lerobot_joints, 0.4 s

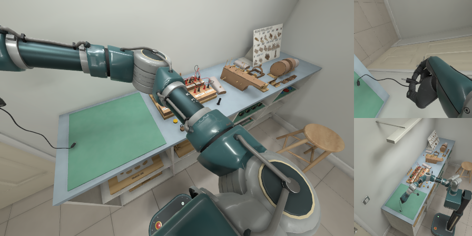R joints 96 3 -72 80 72 -63 -23, 582 240 1163, 58 4 -81, -2 100 3, 1, tips 18 35 106, 19 56 108, 7 45 64, -10 43 57, -21 41 52. Torso joints 682. Base. Head -36 52. Camera 116 -45 1397, 50 -36 -79, -58 -81 0
{"j1.pos": 95.6, "j2.pos": 2.6, "j3.pos": -71.5, "j4.pos": 79.6, "j5.pos": 71.6, "j6.pos": -62.7, "j7.pos": -23.2, "grip.pos": 1, "thumb_x.pos": 17.7, "thumb_y.pos": 34.6, "thumb_z.pos": 106.3, "index_x.pos": 18.6, "index_y.pos": 56.0, "index_z.pos": 107.8, "middle_x.pos": 6.7, "middle_y.pos": 44.6, "middle_z.pos": 63.9, "ring_x.pos": -10.2, "ring_y.pos": 42.8, "ring_z.pos": 57.0, "little_x.pos": -21.4, "little_y.pos": 41.5, "little_z.pos": 51.9, "t1.pos": 681.9, "forward.pos": 0.0, "left.pos": 0.0, "turn_left.pos": 0.0, "pan.pos": -35.6, "tilt.pos": 51.6}

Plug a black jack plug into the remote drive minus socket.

{"j1.pos": 95.6, "j2.pos": 2.7, "j3.pos": -71.6, "j4.pos": 71.8, "j5.pos": 70.9, "j6.pos": -56.6, "j7.pos": -38.2, "grip.pos": 0, "thumb_x.pos": 18.8, "thumb_y.pos": 42.1, "thumb_z.pos": 102.3, "index_x.pos": 20.6, "index_y.pos": 48.5, "index_z.pos": 103.9, "middle_x.pos": 6.7, "middle_y.pos": 44.6, "middle_z.pos": 62.9, "ring_x.pos": -10.3, "ring_y.pos": 43.2, "ring_z.pos": 56.3, "little_x.pos": -21.4, "little_y.pos": 41.3, "little_z.pos": 51.4, "t1.pos": 682.5, "forward.pos": 0.0, "left.pos": -0.1, "turn_left.pos": 0.0, "pan.pos": -35.6, "tilt.pos": 51.7}
